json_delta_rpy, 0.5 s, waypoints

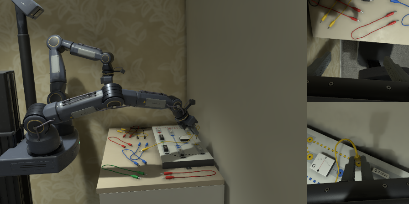R 790 -34 906, 55 32 -77, 50 -87 -1, 11. L 342 255 1068, 0 0 -100, 0 -100 0, 110. Base. Camera 463 -1474 1371, 8 98 -20, 100 -9 -3

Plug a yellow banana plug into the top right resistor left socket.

{"right": {"position": {"x": -0.2, "y": -0.4, "z": -22.9}, "rotation": {"roll": 0.0, "pitch": -0.2, "yaw": -0.1}, "grip": 0.00}, "left": {"position": {"x": -0.4, "y": -0.1, "z": 0.1}}, "base": {"forward": -0.1, "left": 0.2, "turn_left": 0.0}}
